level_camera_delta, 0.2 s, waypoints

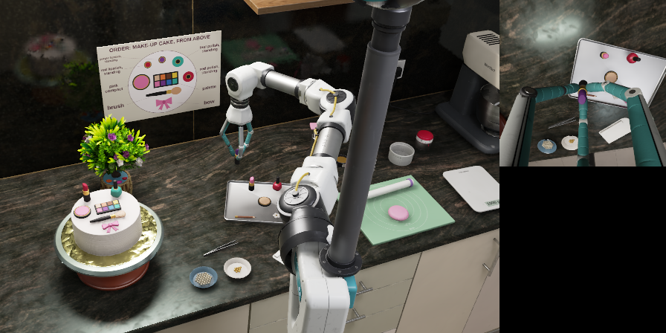R 21 1256 1651, 0 100 0, 95 0 -33, 13, tips 0 -13 199, 11 6 199, -11 8 199. Base. Camera 2395, 3 62 78, 100 -5 0

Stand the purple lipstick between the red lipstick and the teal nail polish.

R451467469500500500487t500504499i494497498m504497499 B500500500
